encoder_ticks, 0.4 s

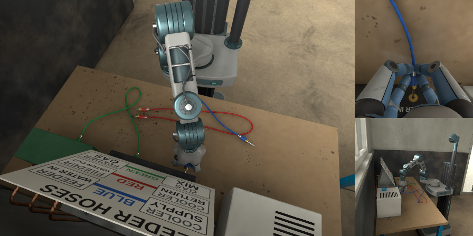R joints 31 -51 24 106 0 51 -20, 562 40 57, 0 0 -100, 78 63 0, 13, tips 0 -12 157, 12 0 158, 0 20 155, -22 0 157. Torso joints 585. Base. Camera 790 71 830, -45 -12 -88, -19 98 -4
2403,1473,2318,3251,2051,2626,1821,13,0,-12,157,12,0,158,0,20,155,-22,0,157,585,0,0,2048

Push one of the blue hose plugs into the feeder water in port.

2398,1485,2330,3229,2051,2634,1810,0,0,10,143,-21,0,133,0,-8,138,10,0,136,585,0,0,2048
